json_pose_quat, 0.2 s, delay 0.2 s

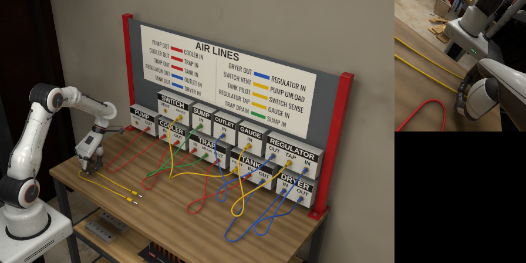R 477 108 7, 0 -1 -100, -100 -2 0, 0, tips 24 56 156, 26 75 158, 9 64 89, -14 61 79, -31 59 72. Base. Camera -508 -1279 1251, 67 52 -53, 62 -79 0
{"arm": {"position": [0.477, 0.108, 0.007], "rotation": [0.005, 0.714, -0.701, 0.003], "gripper": 0.000, "thumb": [0.024, 0.056, 0.156], "index": [0.026, 0.075, 0.158], "middle": [0.009, 0.064, 0.089], "ring": [-0.014, 0.061, 0.079], "little": [-0.031, 0.059, 0.072]}, "base": [0.000, 0.000, 0.000]}

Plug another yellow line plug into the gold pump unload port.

{"arm": {"position": [0.478, 0.147, -0.001], "rotation": [0.000, 0.714, -0.701, 0.001], "thumb": [0.026, 0.067, 0.150], "index": [0.029, 0.064, 0.152], "middle": [0.009, 0.063, 0.090], "ring": [-0.015, 0.061, 0.080], "little": [-0.030, 0.059, 0.072]}}
